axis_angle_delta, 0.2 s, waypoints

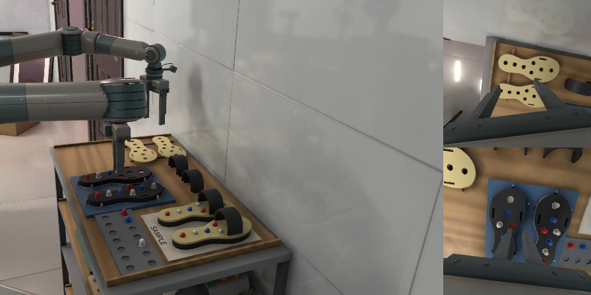R 524 -113 76, 0 0 -100, -1 -100 0, 28. L 746 181 135, 0 0 -100, 32 -95 0, 90. Base. Camera 173 -1457 726, 44 81 -38, 89 -45 7

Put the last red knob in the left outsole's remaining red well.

right position: -1.2 -6.4 -0.1; rotation: -0.03 0.99 0.14 0.2
left position: 0.0 -0.1 0.0; rotation: 1.00 0.01 0.03 0.1
base: 0.0 0.0 0.0
